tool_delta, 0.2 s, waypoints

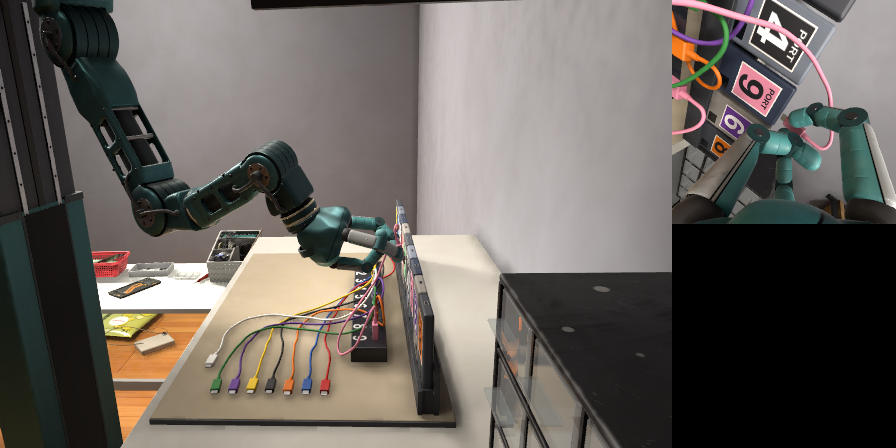R 89 276 761, 93 36 -4, 36 -93 -2, 23, tips 0 29 106, 13 7 139, -14 8 139. Base. Camera 436, -1 27 96, 100 3 0

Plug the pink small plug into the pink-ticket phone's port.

R500509481507499500485t500499500i496497497m504498497 B500500500
